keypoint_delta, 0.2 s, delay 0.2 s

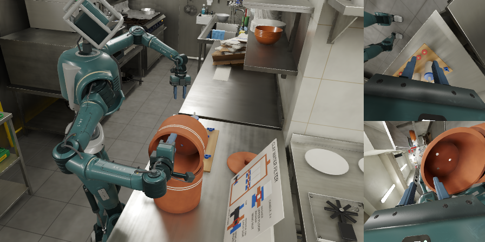R -6 559 792, 20 5 98, -2 100 -5, 46. L 19 734 1511, 1 99 -13, 95 3 30, 41. Base. Camera 919, 2 51 86, 100 -4 0

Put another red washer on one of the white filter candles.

L523589458497501532499505526
